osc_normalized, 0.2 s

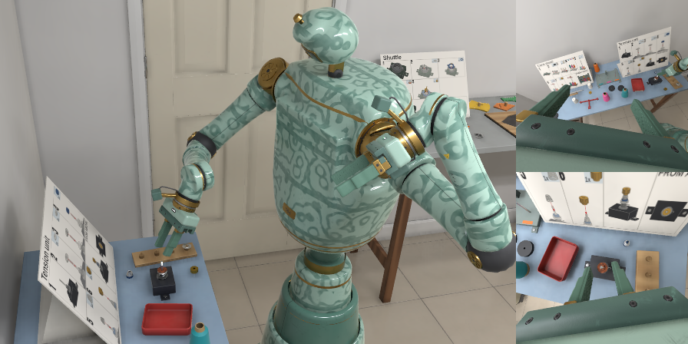R 480 -83 122, 50 5 -87, 10 -99 0, 35. L 321 393 539, 77 -26 -58, -53 -77 -36, 110. Base. Camera 923 1074 1075, -46 -73 -50, -86 50 5

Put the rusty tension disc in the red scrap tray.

[-0.024, 0.016, -0.095, -0.011, 0.000, -0.065, 0.36, 0.000, 0.000, 0.000, 0.000, 0.000, 0.000, -1.00, 0.000, 0.000, 0.000]
